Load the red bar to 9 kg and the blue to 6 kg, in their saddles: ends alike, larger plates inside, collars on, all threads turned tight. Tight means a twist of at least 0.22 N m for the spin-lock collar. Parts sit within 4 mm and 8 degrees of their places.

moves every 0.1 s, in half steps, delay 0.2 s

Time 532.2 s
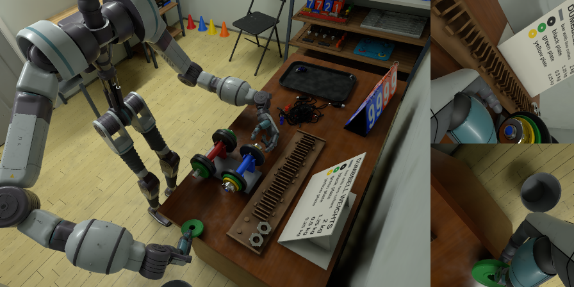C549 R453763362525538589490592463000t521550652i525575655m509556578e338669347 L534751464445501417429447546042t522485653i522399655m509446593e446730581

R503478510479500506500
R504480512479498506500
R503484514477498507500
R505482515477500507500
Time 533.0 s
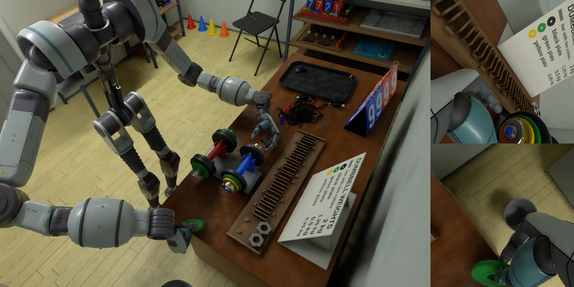C549 R454757366520568571482574435000t521550652i525575655m509556578e338662345 L534751464445501417429446546042t522485653i522399655m509446593e446730581

R504486518479500506500
R504488518479498506500
R505488520477498507500
R505488520477500507500t508534483e530498498
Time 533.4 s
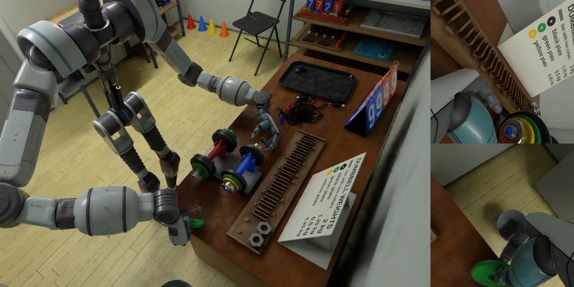C549 R454755369517578560479562425000t521550652i525575655m509556578e340662344 L534751464445501417429446546042t522485653i522399655m509446593e446730581

R505490520479500506500e530498498
R507490519479500506500
R506492521478500509500
R505492520478500509500
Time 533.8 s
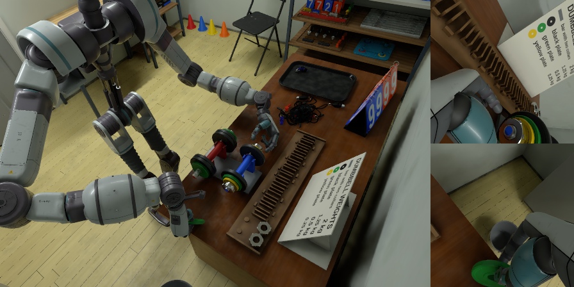C549 R455753372514588546477548415000t521550652i525575655m509556578e345661344 L534751464445501417429447546042t522485653i522399655m509446593e446730581

R506494521479500506500
R505496520479500506500
R504496522477500507500t509534483
R504498522475500508500
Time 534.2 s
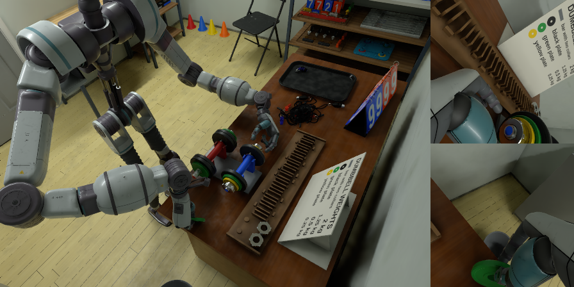C549 R456752375509595529475531408000t521550652i525574655m509556578e354664345 L534751464445501417429446546042t522485653i522399655m509446593e446730581

R507498523478500509500
R506500521479500508500e552510510
R506502521477500507500
R505502520479500506500
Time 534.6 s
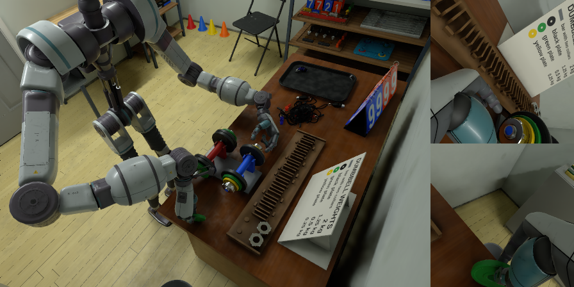C549 R457751379505599515473516405000t521550652i525574655m509556578e361666346 L534751464445501417429446546042t522485653i522399655m509446593e446730581

R503502516483500506500
R502504508491500504500
R500504504
hold
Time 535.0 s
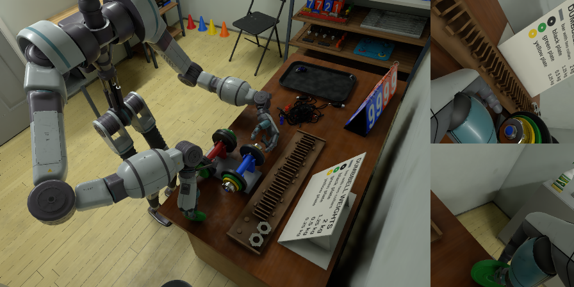C549 R458751382501600501473501404000t521550652i525574655m509556578e372669349 L534751464445501417429446546042t522485653i522399655m509446593e446730581

hold
R500502500500500500500
R500502500498500501500t510535483
R501502502
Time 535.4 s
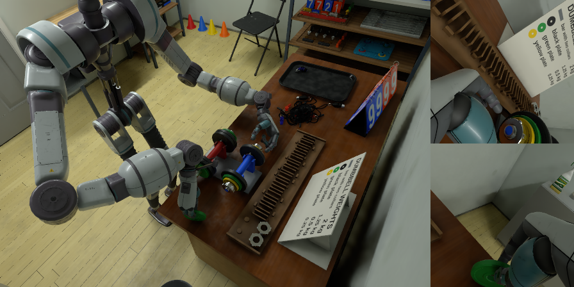C549 R458751382501600500473501404000t521550652i525574655m509556578e372669349 L533751464445501417429447546042t522485653i522399655m509446593e446730581

R500502504496500502500
R500502504494500501500
R500502504494500501500
R500500504494500501500
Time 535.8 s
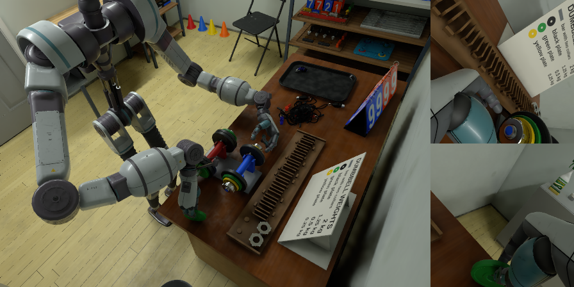C549 R458751382500600498473498404000t522549653i525574655m509556578e373670349 L534751464445501417429447546042t522485653i522399655m509446593e446730581

R500500504
R500500504496500502500
R502500504496500502500
hold
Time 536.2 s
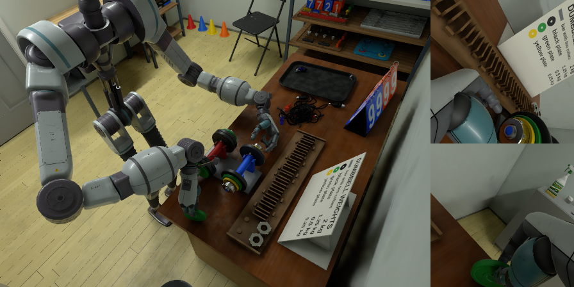C549 R458751383499600494473494404000t522549653i525574655m509556578e375671351 L534751464445501417429447546042t522485653i522399655m509446593e446730581

Rt505518493i503480493
Rt499500500i500499500
Rt500499500i500501500
R500502500
Rt501500499i500500499
Rt501499500i500500499
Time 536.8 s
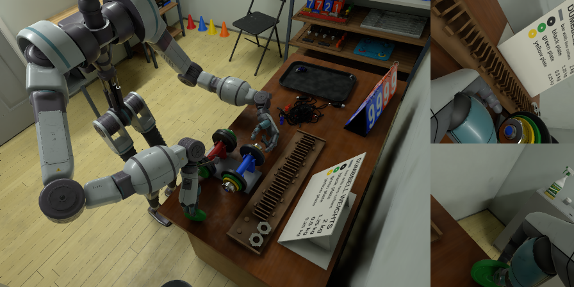C549 R458751383499600493473493404000t521547653i525577655m509556578e376671351 L534751464445501417429447546042t522485653i522399655m509446593e446730581

Rt500495500i499504500m500500501
Rt500486500i498509500m500499506
Rt499484500i497512500m500499507
Rt500489500i498508500m500500507
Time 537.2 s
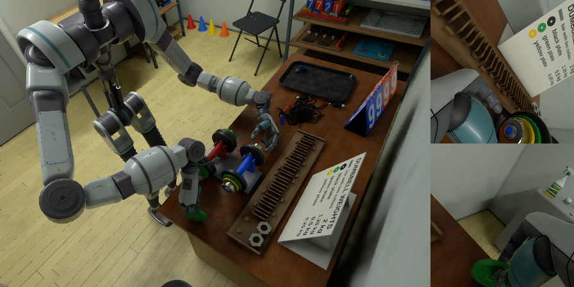C549 R458751383499600493473493404003t522544653i524579655m509556579e376671351 L534751464445501417429446546042t522485653i522399655m509446593e446730581

Ri499502500m500500507
Ri500498500m500500506
Ri500497500m500500503
Rm500500502
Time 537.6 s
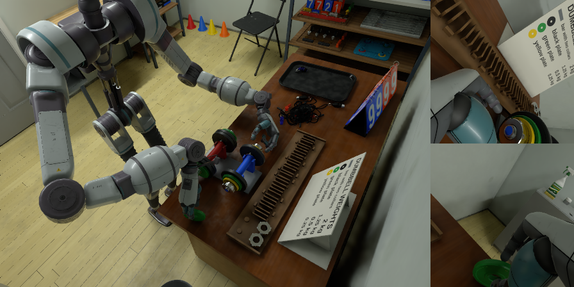C549 R458751383499600493473493404020t522531653i522589655m509555587e376671351 L534751464445501417429447546042t522485653i522399655m509446593e446730581

Rm500500502
Ri500499500
Rm499499502
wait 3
R498488501t500496500i500504500
